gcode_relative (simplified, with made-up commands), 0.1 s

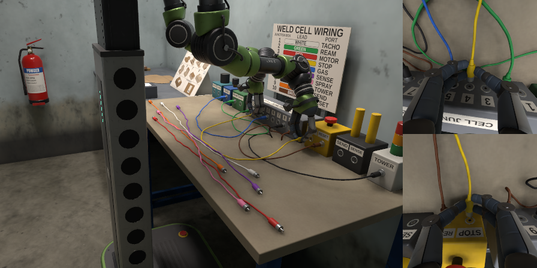R 447 -241 52, 0 0 -100, -6 100 0, 7, tips 0 -14 144, 12 10 145, -12 11 145. L 443 50 52, 0 -11 -99, 3 99 -11, 8, tips 0 15 143, 12 -10 145, -12 -10 145. Base. Camera -262 -988 436, 38 85 -37, 92 -40 2

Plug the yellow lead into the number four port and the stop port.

T1 G91 G1 X2.7 Y-0.2 Z-1.8 A0.0 B0.1 C1.5 S0.0
T2 G91 G1 X3.9 Y-0.3 Z-1.7 A0.0 B0.0 C0.0 S0.3
